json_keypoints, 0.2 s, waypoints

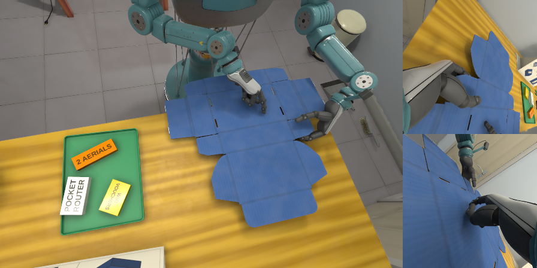R 464 -2 838, 42 6 -91, 74 56 38, 0, tips 33 78 95, 29 110 122, 6 41 64. L 586 134 875, -9 -98 -20, -75 -6 66, 38, tips 15 -20 125, 21 -73 125, 5 -73 126. Base. Camera 719 -303 1449, -28 19 -94, 23 97 12
{"right": {"points": [413.6, -9.2, 946.4, 456.4, -8.0, 833.9, 471.1, 3.3, 841.4], "thumb": [33.0, 77.8, 94.7], "index": [28.6, 109.5, 121.6], "middle": [5.7, 40.5, 63.9]}, "left": {"points": [597.5, 250.8, 899.1, 564.5, 131.9, 894.2, 608.0, 135.7, 855.8], "thumb": [14.9, -20.3, 124.5], "index": [20.9, -73.4, 125.3], "middle": [4.6, -73.4, 125.5]}, "base": [0.0, 0.0, 0.000]}

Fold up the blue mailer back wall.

{"right": {"points": [414.3, -10.8, 929.4, 457.0, -9.2, 816.9, 471.7, 2.1, 824.4], "thumb": [32.8, 78.3, 94.6], "index": [28.7, 109.4, 121.7], "middle": [5.6, 40.6, 63.8]}, "left": {"points": [592.5, 248.7, 905.7, 557.3, 130.9, 894.6, 603.6, 134.5, 860.3], "thumb": [14.8, -20.4, 124.5], "index": [21.0, -72.3, 126.2], "middle": [4.6, -73.3, 125.6]}}
